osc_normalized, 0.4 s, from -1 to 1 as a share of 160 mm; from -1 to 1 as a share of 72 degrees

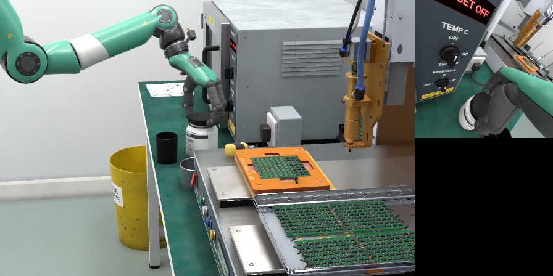R 685 84 111, 0 0 -100, 62 -79 0, 68, tips 19 12 153, 30 101 154, 5 100 155. Camera 446 -1619 702, 14 92 -36, 99 -14 0

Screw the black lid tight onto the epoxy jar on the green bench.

[0.005, 0.017, 0.020, 0.001, 0.003, 0.229, -0.35, 0.013, -0.022, 0.000, 0.001, 0.035, 0.001, 0.000, 0.047, 0.000]
